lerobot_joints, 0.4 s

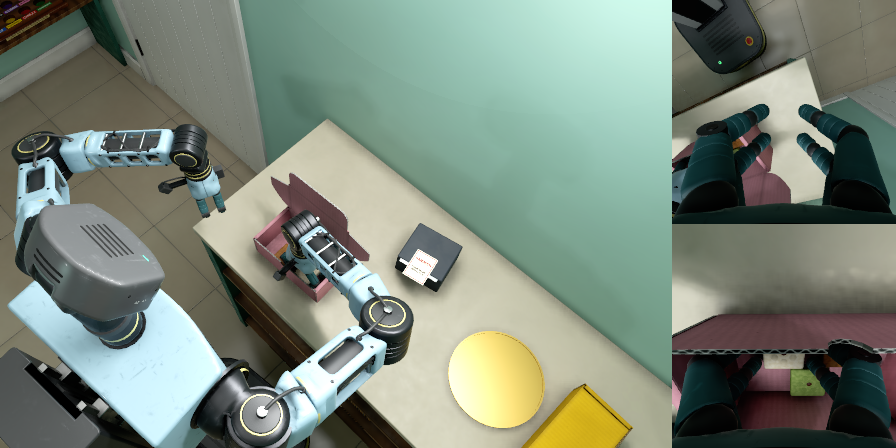R joints 73 16 -102 88 74 -73 -10, 425 -12 20, 0 0 -100, 7 100 0, 52, tips 18 -34 131, 19 34 131, -19 34 131, -19 -34 131. L joints 46 63 -52 126 74 -98 -65, 383 234 149, 0 -1 -100, 50 86 -1, 29, tips 19 22 131, 19 -23 131, -19 -23 131, -19 23 131. Torso joints 732. Base. Camera 54 -388 1270, 37 28 -89, 62 -79 1
{"right_j1.pos": 73.4, "right_j2.pos": 16.2, "right_j3.pos": -102.4, "right_j4.pos": 88.3, "right_j5.pos": 73.8, "right_j6.pos": -73.1, "right_j7.pos": -9.9, "right_grip.pos": 47, "right_thumb_x.pos": 18.3, "right_thumb_y.pos": -34.2, "right_thumb_z.pos": 130.7, "right_index_x.pos": 18.6, "right_index_y.pos": 34.4, "right_index_z.pos": 131.4, "right_middle_x.pos": -18.6, "right_middle_y.pos": 34.0, "right_middle_z.pos": 131.1, "right_ring_x.pos": -18.6, "right_ring_y.pos": -34.2, "right_ring_z.pos": 131.1, "left_j1.pos": 46.3, "left_j2.pos": 62.7, "left_j3.pos": -52.1, "left_j4.pos": 126.0, "left_j5.pos": 73.8, "left_j6.pos": -98.2, "left_j7.pos": -64.5, "left_grip.pos": 26, "left_thumb_x.pos": 18.7, "left_thumb_y.pos": 22.5, "left_thumb_z.pos": 130.7, "left_index_x.pos": 18.6, "left_index_y.pos": -22.9, "left_index_z.pos": 130.5, "left_middle_x.pos": -18.6, "left_middle_y.pos": -22.9, "left_middle_z.pos": 131.2, "left_ring_x.pos": -18.6, "left_ring_y.pos": 22.9, "left_ring_z.pos": 131.1, "t1.pos": 732.0, "forward.pos": 0.0, "left.pos": 0.0, "turn_left.pos": 0.0}

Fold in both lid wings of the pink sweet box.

{"right_j1.pos": 76.5, "right_j2.pos": 17.2, "right_j3.pos": -101.7, "right_j4.pos": 91.2, "right_j5.pos": 76.2, "right_j6.pos": -75.0, "right_j7.pos": -9.1, "right_grip.pos": 47, "right_thumb_x.pos": 18.3, "right_thumb_y.pos": -34.4, "right_thumb_z.pos": 130.7, "right_index_x.pos": 18.6, "right_index_y.pos": 34.4, "right_index_z.pos": 131.5, "right_middle_x.pos": -18.6, "right_middle_y.pos": 34.2, "right_middle_z.pos": 131.2, "right_ring_x.pos": -18.6, "right_ring_y.pos": -34.6, "right_ring_z.pos": 131.1, "left_j1.pos": 46.3, "left_j2.pos": 62.8, "left_j3.pos": -52.1, "left_j4.pos": 126.1, "left_j5.pos": 73.9, "left_j6.pos": -98.2, "left_j7.pos": -64.5, "left_grip.pos": 27, "left_thumb_x.pos": 18.7, "left_thumb_y.pos": 22.7, "left_thumb_z.pos": 130.7, "left_index_x.pos": 18.6, "left_index_y.pos": -22.9, "left_index_z.pos": 130.4, "left_middle_x.pos": -18.6, "left_middle_y.pos": -22.0, "left_middle_z.pos": 130.6, "left_ring_x.pos": -18.6, "left_ring_y.pos": 23.2, "left_ring_z.pos": 131.2, "t1.pos": 731.5, "forward.pos": 0.0, "left.pos": 0.0, "turn_left.pos": 0.0}
